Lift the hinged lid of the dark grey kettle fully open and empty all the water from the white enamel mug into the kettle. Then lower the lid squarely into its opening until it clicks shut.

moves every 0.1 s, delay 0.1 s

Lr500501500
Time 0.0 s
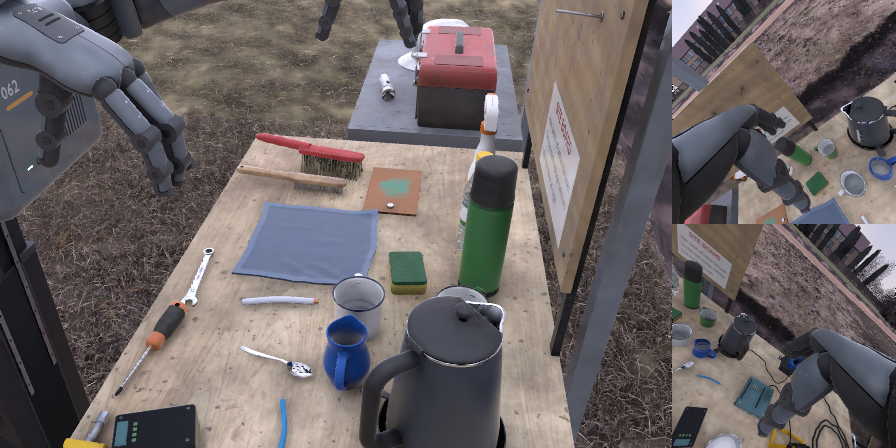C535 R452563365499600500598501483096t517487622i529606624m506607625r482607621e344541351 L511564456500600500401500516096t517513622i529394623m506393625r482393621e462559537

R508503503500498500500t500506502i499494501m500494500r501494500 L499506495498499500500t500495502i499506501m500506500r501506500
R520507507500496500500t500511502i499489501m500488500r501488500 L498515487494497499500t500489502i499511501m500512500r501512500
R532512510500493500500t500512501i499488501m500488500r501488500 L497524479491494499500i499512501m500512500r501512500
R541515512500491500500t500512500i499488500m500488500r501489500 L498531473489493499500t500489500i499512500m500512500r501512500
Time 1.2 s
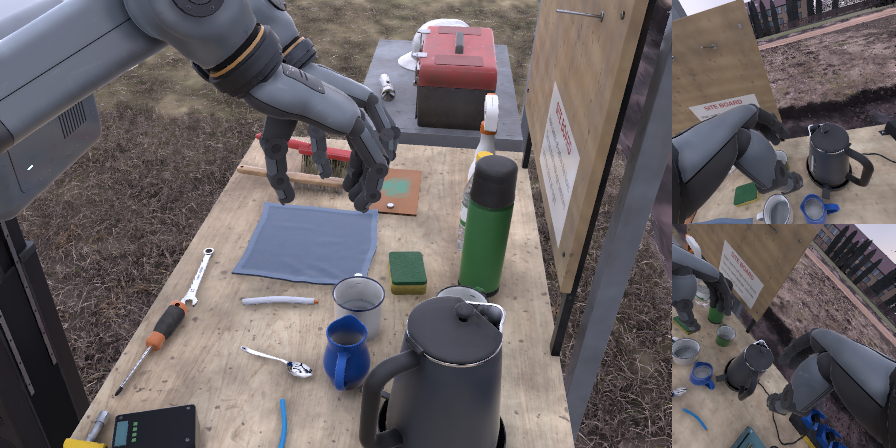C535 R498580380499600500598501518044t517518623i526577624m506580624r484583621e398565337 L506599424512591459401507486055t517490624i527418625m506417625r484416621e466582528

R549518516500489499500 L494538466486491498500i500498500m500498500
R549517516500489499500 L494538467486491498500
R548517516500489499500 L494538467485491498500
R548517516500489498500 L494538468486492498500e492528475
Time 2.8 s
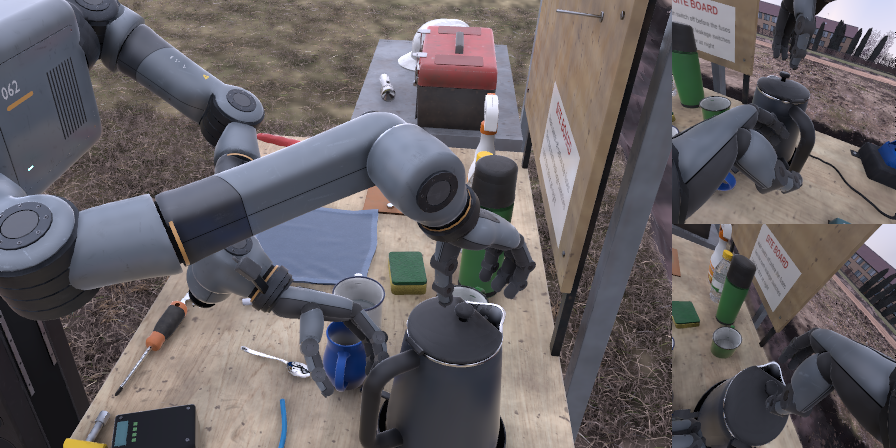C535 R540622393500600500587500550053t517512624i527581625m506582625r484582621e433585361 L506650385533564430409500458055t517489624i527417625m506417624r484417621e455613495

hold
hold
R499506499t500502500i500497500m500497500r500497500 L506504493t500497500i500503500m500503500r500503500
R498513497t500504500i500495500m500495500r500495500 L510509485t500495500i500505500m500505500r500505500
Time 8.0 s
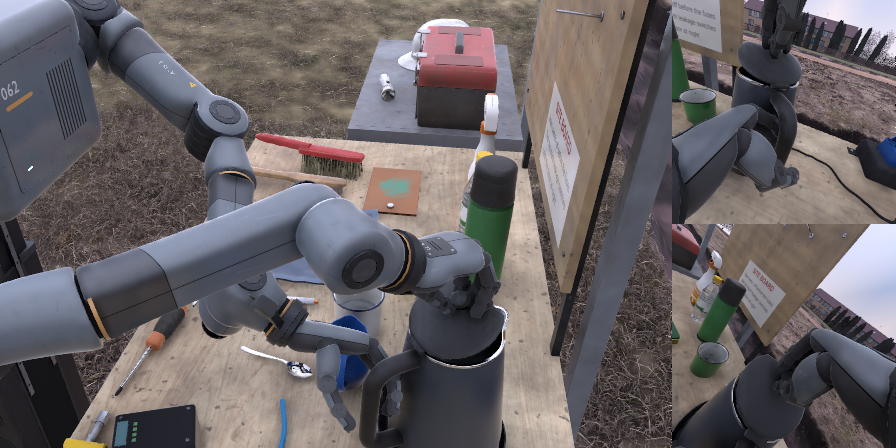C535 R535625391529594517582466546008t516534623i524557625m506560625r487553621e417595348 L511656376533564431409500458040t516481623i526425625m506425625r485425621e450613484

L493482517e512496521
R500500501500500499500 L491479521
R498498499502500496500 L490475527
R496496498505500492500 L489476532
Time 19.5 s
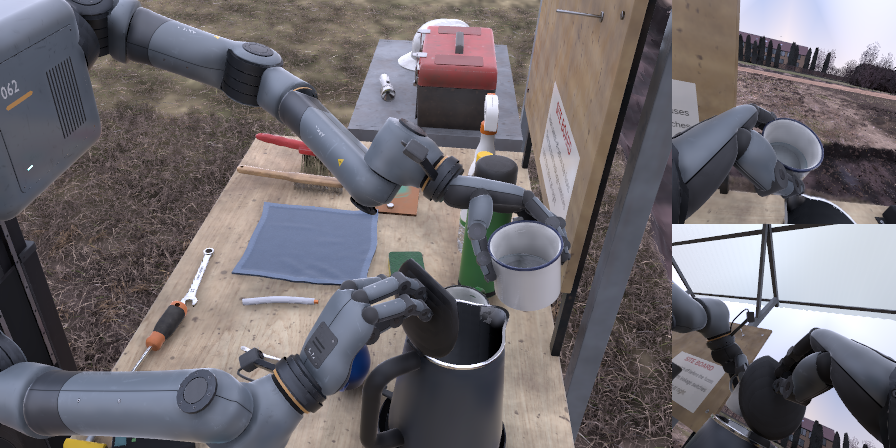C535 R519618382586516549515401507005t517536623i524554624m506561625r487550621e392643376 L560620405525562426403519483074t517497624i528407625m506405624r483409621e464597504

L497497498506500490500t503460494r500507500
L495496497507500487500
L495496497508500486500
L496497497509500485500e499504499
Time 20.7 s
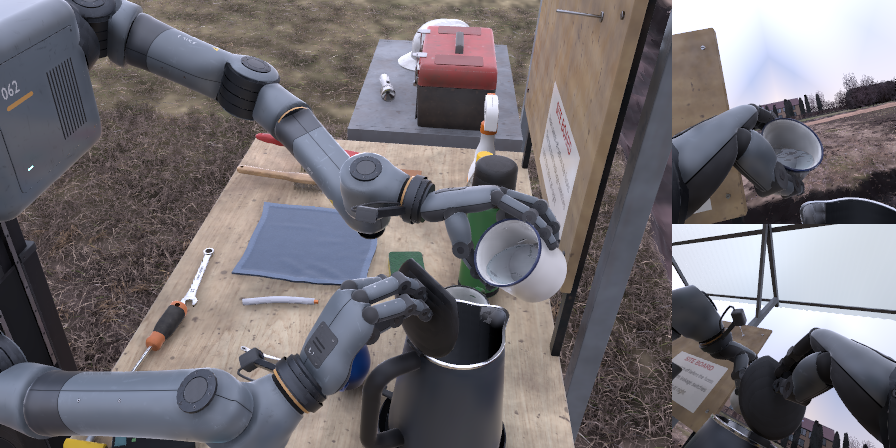C535 R519618382586516549515401507005t517536623i524554624m506561625r487550621e392643376 L557618403560559446429570498074t516497623i528407625m506405624r483409621e462602503

L497500498506500489500
L496500497506500489500
L496499497506500489500
L495499497507500489500e501495498
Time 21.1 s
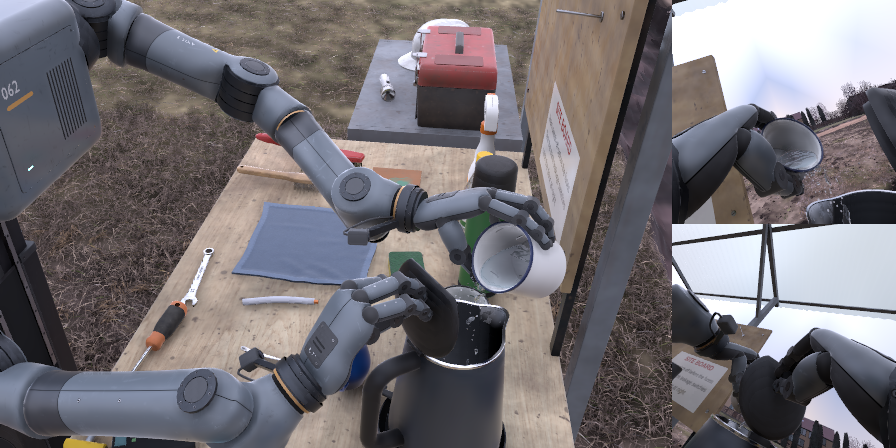C535 R519618382586516549515401507005t517536623i524554624m506561625r487550621e392643376 L556618403569553451442581505074t516497623i528407625m506405624r483409621e462603502

L496499498507500489500
L496499497506500489500
L495499497506500490500
L495498497506500490500
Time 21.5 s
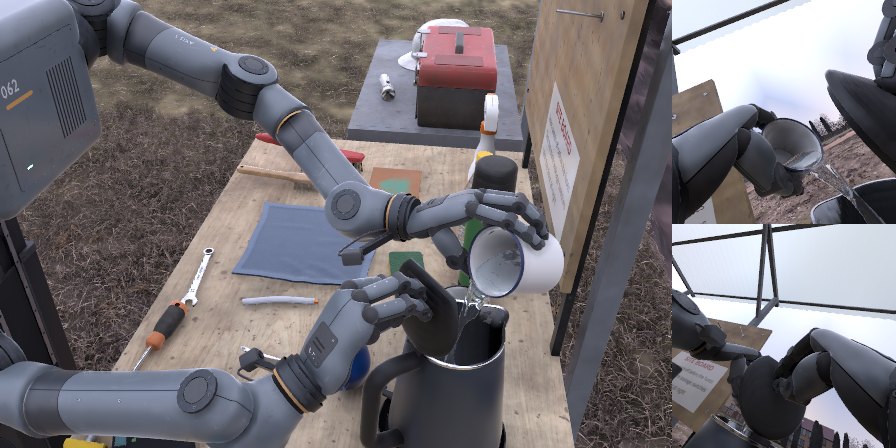C535 R519618382586516549515401507005t517536623i524554624m506561625r487550621e392643376 L554618402578545456456589514074t516497623i528407625m506405624r483409621e462601500

L495498497507500489500
L495499496507500489500
Ri498481491 L495499497507500489500
L495499497506500489500
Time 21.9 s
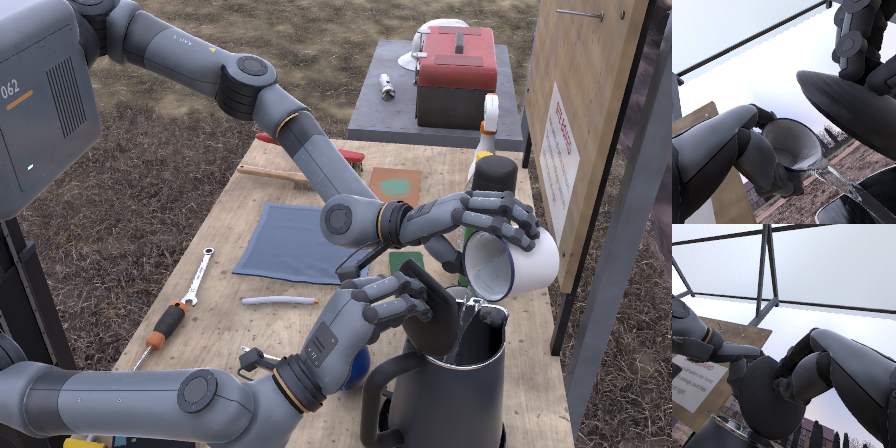C535 R519618382586516549515401507005t517536623i524554624m506561625r487550621e392643376 L552617400584536460470593522074t516497623i528407625m506405624r483409621e462601499

L496498497506501489500
L495498497507501488500
L496498497508500487500
L495498496508500487500
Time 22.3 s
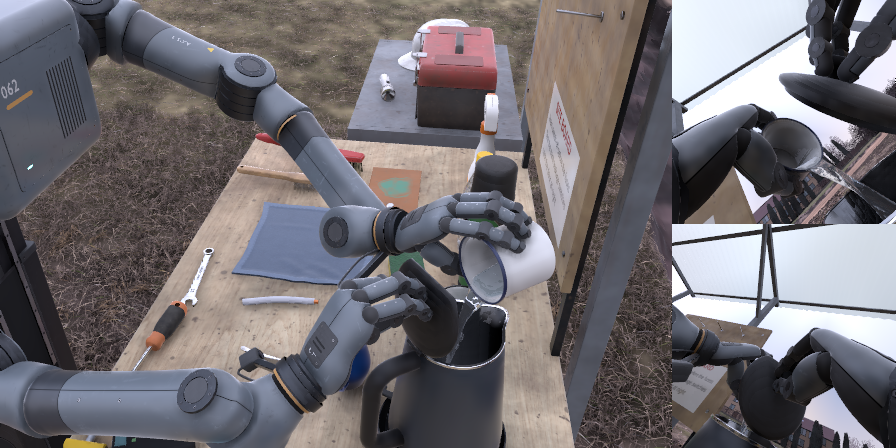C535 R519618382586516549515401507005t517536623i524554624m506561625r487550621e392643376 L550615400589525463487594532074t516497623i528407625m506405624r483408621e462600498

L495498497507500487500
L496499497506500491500
L498499498504500495500
hold
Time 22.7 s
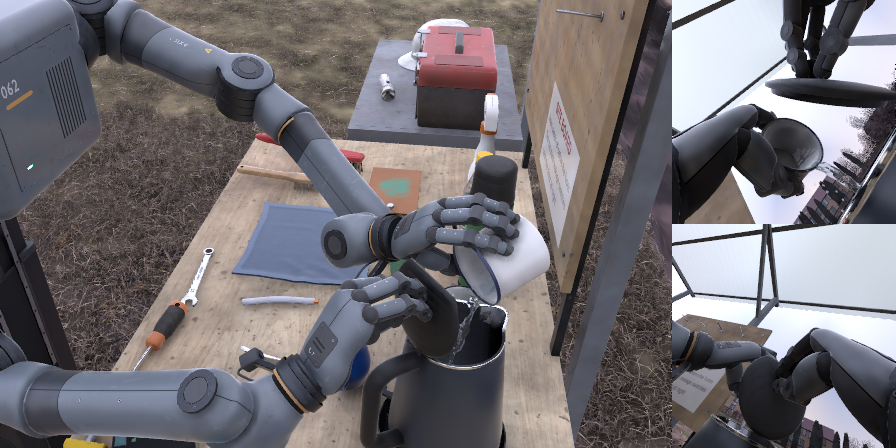C535 R519618382586516549515401507005t517536623i524554624m506561625r487550621e392643376 L548614398593512465504591542074t516497623i528407625m506405624r483408621e462599496

L499500500500500499500
hold
L500500499
hold
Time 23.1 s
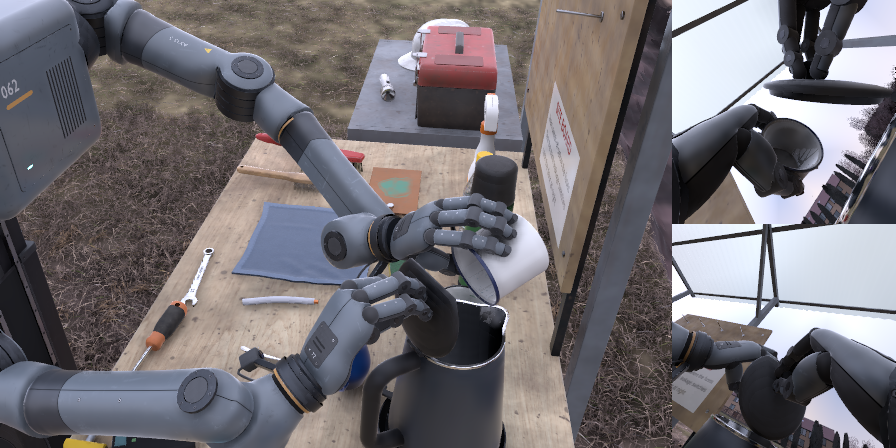C535 R519618382586516549515401507005t517536623i524554624m506561625r487550621e392643376 L548614398593511465505590543074t516497623i528407625m506405624r483408621e461599495

hold
L500500500
hold
hold
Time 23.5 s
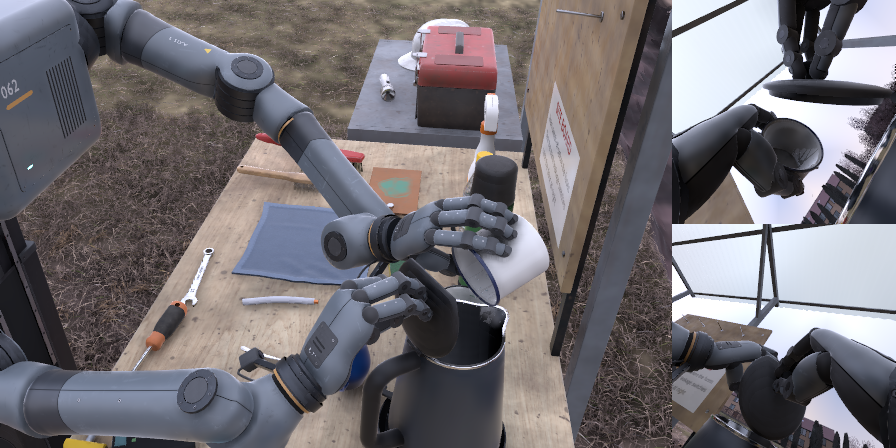C535 R519618382586516549515401507005t517536623i524554624m506561625r487550621e392643376 L548614398593511465505590543074t516497623i528407625m506405624r483408621e461599495

hold
hold
hold
hold
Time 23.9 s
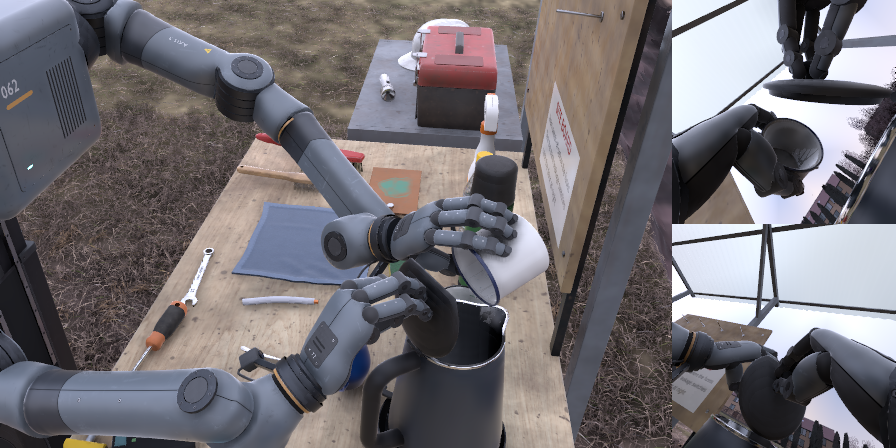C535 R519618382586516549515401507005t517536623i524554624m506561625r487550621e392643376 L548614398593511465505590543074t516497623i528407625m506405624r483408621e461599495

hold
hold
hold
hold
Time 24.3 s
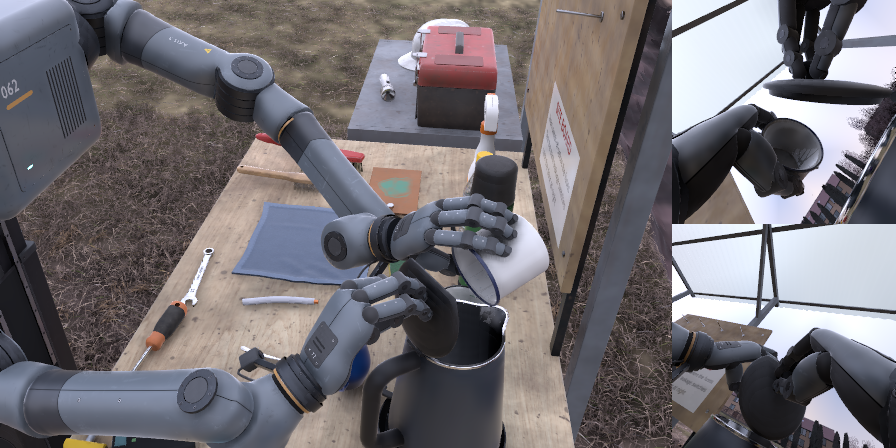C535 R519618382586516549515401507005t517536623i524554624m506561625r487550621e392643376 L548614398593511465505590543074t516497623i528407625m506405624r483408621e461599495

hold
hold
hold
hold
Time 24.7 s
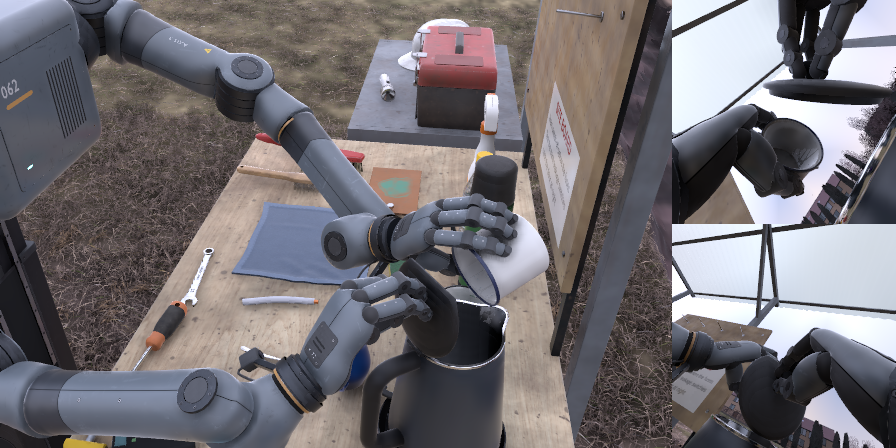C535 R519618382586516549515401507005t517536623i524554624m506561625r487550621e392643376 L548614398593511465505590543074t516497623i528407625m506405624r483408621e461599495

hold
hold
hold
hold
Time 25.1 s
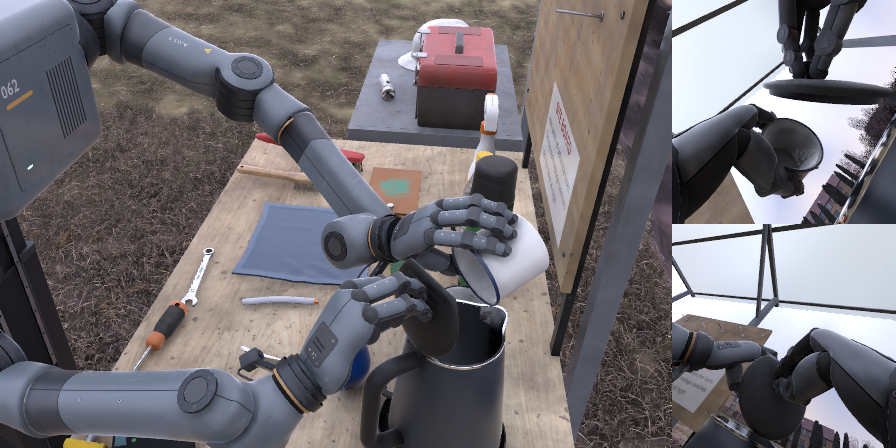C535 R519618382586516549515401507005t517536623i524554624m506561625r487550621e392643376 L548614398593511465505590543074t516497623i528407625m506405624r483408621e461599495

hold
hold
hold
Rt498528488i498482492
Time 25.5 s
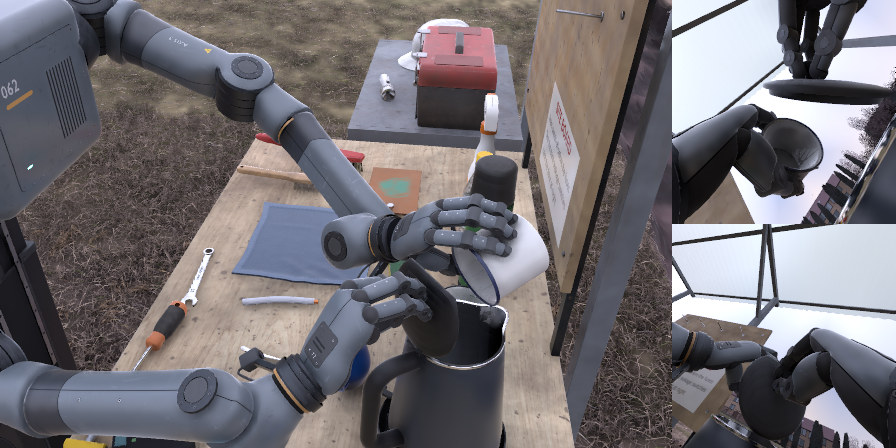C535 R519618382586516549515401507005t517536623i524554624m506561625r487550621e392643376 L548614398593511465505590543074t516497623i528407625m506405624r483408621e461599495

hold
hold
hold
hold
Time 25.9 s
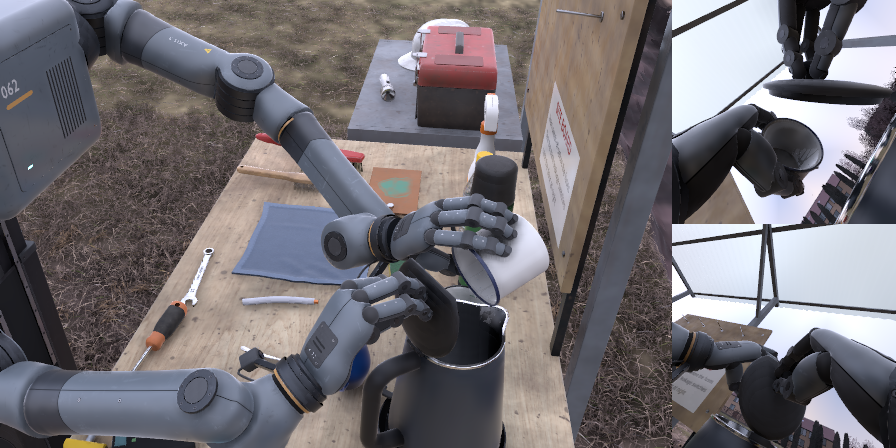C535 R519618382586516549515401507005t517536623i524555625m506561625r487550621e392643376 L548614398593511465505590543074t516497623i528407625m506405624r483408621e461599495

hold
hold
hold
hold
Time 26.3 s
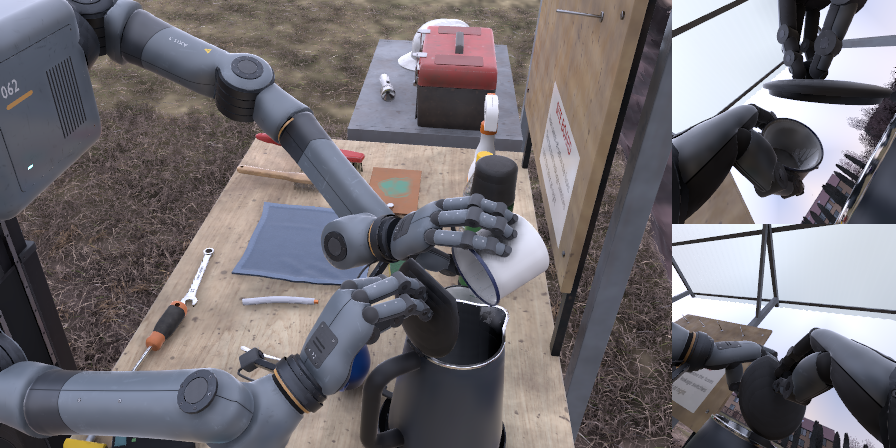C535 R519618382586516549515401507005t517536623i524555625m506561625r487550621e392643376 L548614398593511465505590543074t516497623i528407625m506405624r483408621e461599495

hold
hold
hold
hold
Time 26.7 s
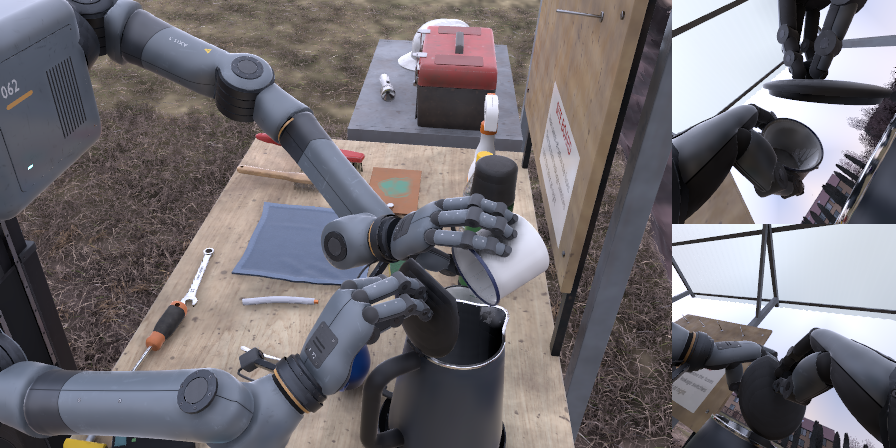C535 R519618382586516549515401507005t517536623i524555625m506561625r487550621e392643376 L548614398593511465505590543074t516497623i528407625m506405624r483408621e461599495

hold
hold
hold
hold
